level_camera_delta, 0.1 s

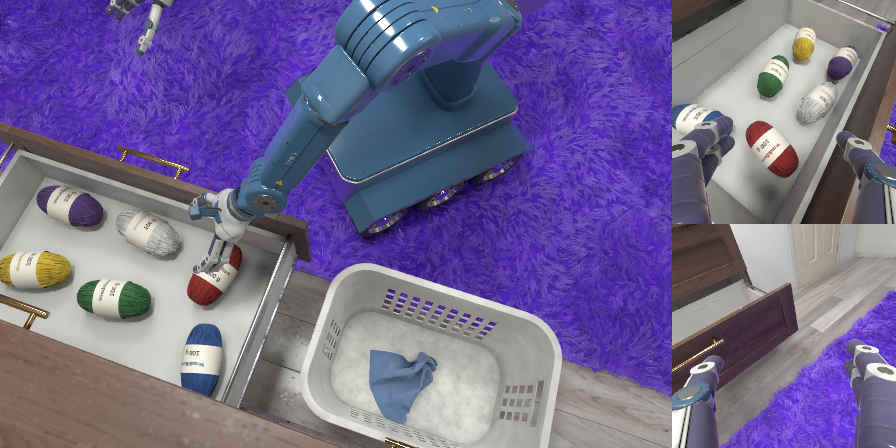R -444 881 786, -68 48 -55, -55 16 82, 126, tips 0 -75 146, 12 74 147, -12 74 147. L -257 926 327, -65 75 -11, -22 -4 98, 110, tips 0 66 146, 12 -62 147, -12 -62 147. Camera 1512, 0 93 36, 100 0 0

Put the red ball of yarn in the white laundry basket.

R500500500500500500500 L498504491484522498494t500495499i500502499m500502499
